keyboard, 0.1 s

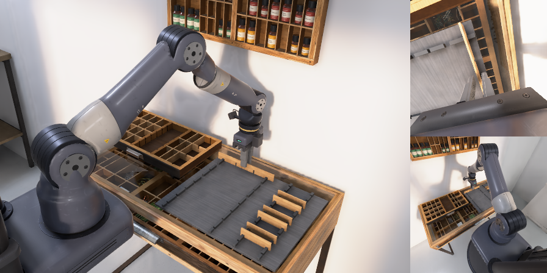R 155 739 1090, 0 100 0, 61 0 79, 17. Base. Camera 780, 1 51 86, 100 -3 0

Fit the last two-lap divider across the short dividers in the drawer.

> f4
